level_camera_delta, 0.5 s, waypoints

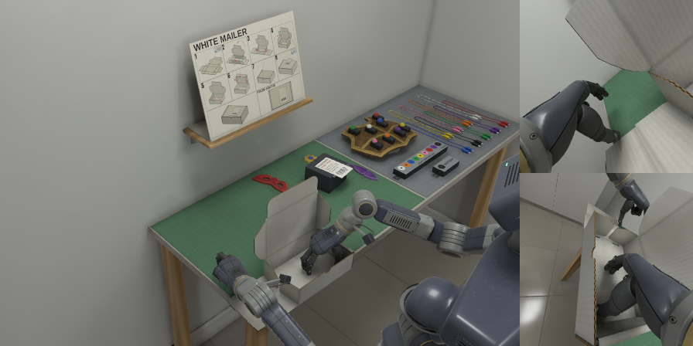R 194 1173 1159, -1 100 0, -96 -1 -27, 76, tips 14 2 124, 24 93 125, 6 93 125, -10 40 65, -21 39 59. L -83 1152 1096, -27 85 46, 41 53 -74, 78, tips 15 -3 125, 24 -95 126, 6 -96 125, -10 -40 66, -21 -39 59. Base. Camera 1952, 0 58 81, 100 -1 0

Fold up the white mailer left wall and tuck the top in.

R501514500499500500501t501500500i500500500m501499500r500500499l500500500 L509503490500500500511t501511498i500500500m500500500r500500500l500500501 B500500500
